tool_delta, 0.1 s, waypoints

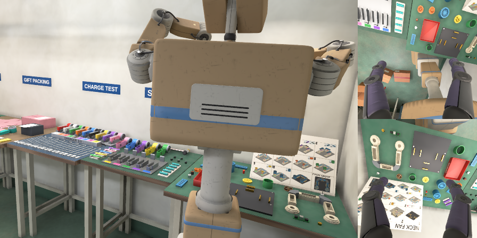R 443 211 1074, 0 100 0, -97 0 25, 122, tips 0 -70 147, 0 69 147. L 93 100 1181, 0 100 0, 99 0 -15, 126, tips 0 75 146, 0 -74 147. Base. Camera 558, 1 18 98, 100 -7 0

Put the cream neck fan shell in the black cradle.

R486442533499500550475t500512499i500485499 L499500500500500500500 B500500500
